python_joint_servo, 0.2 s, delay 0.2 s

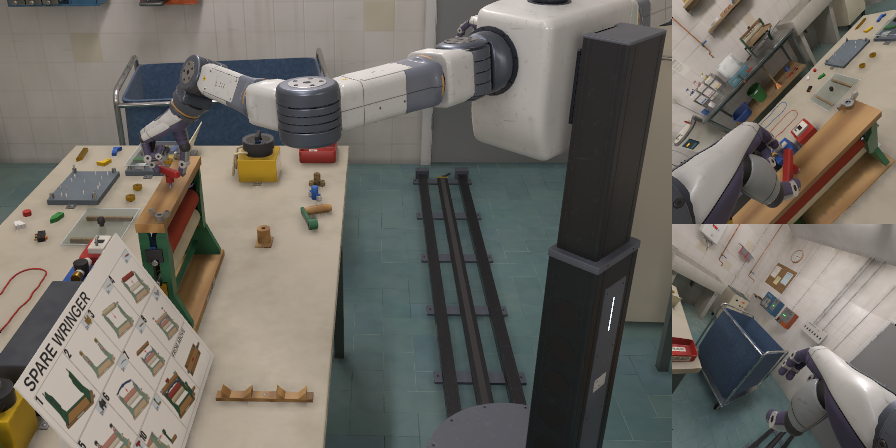R joints 82 89 -91 116 -155 34 -110, 572 -440 334, 50 -4 -87, 86 -8 50, 52, tips 15 13 124, 24 80 125, 7 80 125, -10 40 66, -22 39 59. L joints 82 90 -85 98 63 -61 49, 503 585 292, -1 0 -100, -84 -54 1, 21, tips 18 -22 124, 14 -73 125, 6 -43 75, -10 -40 66, -22 -39 60. Torso joints 784. Base. Camera -774 1296 882, 66 -60 -45, -68 -74 -2
right.servo_j([1.425, 1.555, -1.595, 2.019, -2.705, 0.589, -1.925])
right.gripper.move(0.052)
right.move_thumb(0.015, 0.013, 0.124)
right.move_index(0.024, 0.080, 0.125)
right.move_middle(0.007, 0.080, 0.125)
right.move_ring(-0.010, 0.040, 0.066)
right.move_little(-0.022, 0.039, 0.059)
left.servo_j([1.436, 1.571, -1.487, 1.709, 1.098, -1.059, 0.848])
left.gripper.move(0.021)
left.move_thumb(0.018, -0.022, 0.124)
left.move_index(0.014, -0.073, 0.125)
left.move_middle(0.006, -0.043, 0.075)
left.move_ring(-0.010, -0.040, 0.066)
left.move_little(-0.022, -0.039, 0.060)
torso.move(0.784)
base.move(0.000, 0.000, 0.000)

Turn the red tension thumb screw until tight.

right.servo_j([1.426, 1.553, -1.595, 2.018, -2.703, 0.591, -1.927])
right.move_index(0.024, 0.081, 0.125)
right.move_middle(0.007, 0.081, 0.125)
left.servo_j([1.407, 1.581, -1.460, 1.500, 1.724, -0.891, -0.242])
left.gripper.move(0.006)
left.move_thumb(0.009, -0.024, 0.123)
left.move_index(0.016, -0.068, 0.125)
left.move_little(-0.021, -0.039, 0.060)
